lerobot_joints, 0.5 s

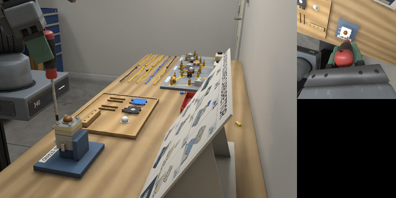R joints 50 10 103 19 64 -84, 376 -292 1091, 26 14 -95, 44 -90 -1, 32. Torso joints 504. Base. Camera 707 -832 1221, -18 92 -36, 98 20 1
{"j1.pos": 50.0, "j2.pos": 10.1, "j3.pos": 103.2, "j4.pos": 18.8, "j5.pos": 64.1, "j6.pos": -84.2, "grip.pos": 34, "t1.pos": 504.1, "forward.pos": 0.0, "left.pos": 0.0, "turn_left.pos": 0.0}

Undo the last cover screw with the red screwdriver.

{"j1.pos": 42.2, "j2.pos": 2.1, "j3.pos": 112.8, "j4.pos": 2.5, "j5.pos": 48.3, "j6.pos": -6.7, "grip.pos": 0, "t1.pos": 504.2, "forward.pos": 0.2, "left.pos": 0.0, "turn_left.pos": 0.0}
